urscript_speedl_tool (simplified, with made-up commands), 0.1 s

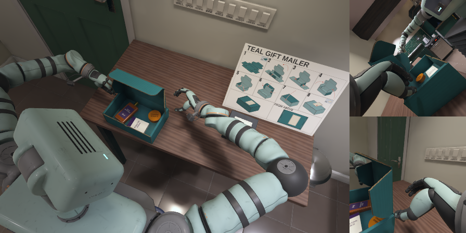R 24 733 484, -69 70 19, -2 -28 96, 50, tips 13 8 104, 18 71 105, 3 71 105. L -255 779 560, 48 85 -22, -77 53 35, 14, tips 13 -26 105, 18 -52 105, 3 -52 106. Base. Camera 1686, 2 87 49, 100 -2 0

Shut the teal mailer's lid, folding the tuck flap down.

right: speedl(in_tool([0.009, 0.011, 0.003, 0.06, 0.07, 0.08]), a=5)
right: rq_move(97)
right: set_thumb([0.000, 0.000, 0.000])
right: set_index([0.000, 0.000, 0.000])
right: set_middle([0.000, 0.000, 0.000])
left: speedl(in_tool([0.000, 0.000, 0.000, 0.00, 0.00, 0.00]), a=5)
left: rq_move(212)
left: set_thumb([0.000, 0.000, 0.000])
left: set_index([0.000, 0.000, 0.000])
left: set_middle([0.000, 0.000, 0.000])
set_base([0.000, 0.000, 0.00])
